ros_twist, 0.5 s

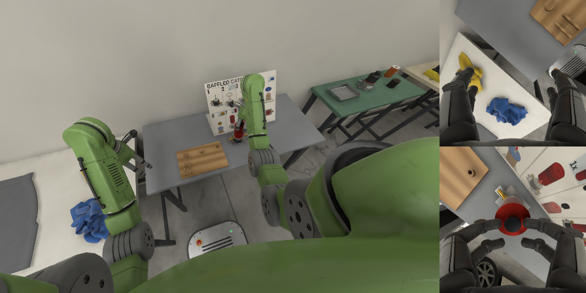R 560 -299 129, 0 0 -100, 76 -65 0, 31, tips 18 -24 130, 18 23 131, -18 21 130, -18 -21 130. L 483 235 196, 26 3 -97, -76 -61 -22, 126, tips 18 74 147, 18 -74 147, -18 -74 147, -18 74 147. Base. Head -17 57. Camera 100 -21 750, 51 -16 -84, -30 -95 0

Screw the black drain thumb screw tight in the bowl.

right_twist: {linear: {x: 0.013, y: -0.006, z: 0.000}, angular: {x: 0.00, y: -0.01, z: 0.88}}
right_gripper: {position: 0.029}
right_thumb: {thumb_x: 0.000, thumb_y: 0.002, thumb_z: 0.001}
right_index: {index_x: 0.000, index_y: 0.000, index_z: 0.000}
right_middle: {middle_x: 0.000, middle_y: 0.000, middle_z: 0.000}
right_ring: {ring_x: 0.000, ring_y: 0.000, ring_z: 0.000}
left_twist: {linear: {x: 0.000, y: 0.000, z: 0.000}, angular: {x: 0.00, y: 0.00, z: 0.00}}
left_gripper: {position: 0.126}
left_thumb: {thumb_x: 0.000, thumb_y: 0.000, thumb_z: 0.000}
left_index: {index_x: 0.000, index_y: 0.000, index_z: 0.000}
left_middle: {middle_x: 0.000, middle_y: 0.000, middle_z: 0.000}
left_ring: {ring_x: 0.000, ring_y: 0.000, ring_z: 0.000}
cmd_vel: {linear: {x: 0.000, y: 0.000}, angular: {z: 0.000}}
head: {pan: 0.00, tilt: 0.00}
